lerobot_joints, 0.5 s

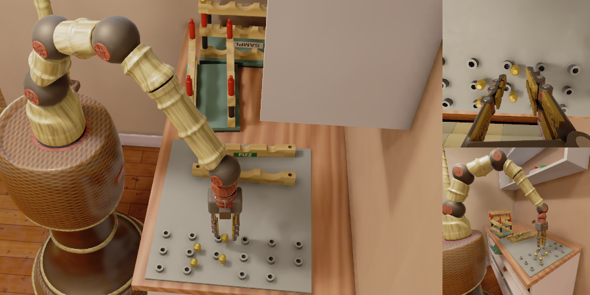R joints 19 24 34 82 0 38 58, 600 -200 79, 1 0 -100, 98 22 1, 38. Torso joints 237. Base. Camera 780 -1079 1484, -14 64 -76, 98 21 -1
{"j1.pos": 19.5, "j2.pos": 24.0, "j3.pos": 34.5, "j4.pos": 82.4, "j5.pos": 0.1, "j6.pos": 38.4, "j7.pos": 58.0, "grip.pos": 28, "t1.pos": 237.1, "forward.pos": 0.0, "left.pos": 0.0, "turn_left.pos": 0.0}

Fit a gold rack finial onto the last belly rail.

{"j1.pos": 19.0, "j2.pos": 26.0, "j3.pos": 35.9, "j4.pos": 82.1, "j5.pos": 0.2, "j6.pos": 35.4, "j7.pos": 58.4, "grip.pos": 28, "t1.pos": 237.1, "forward.pos": 0.0, "left.pos": 0.0, "turn_left.pos": 0.0}
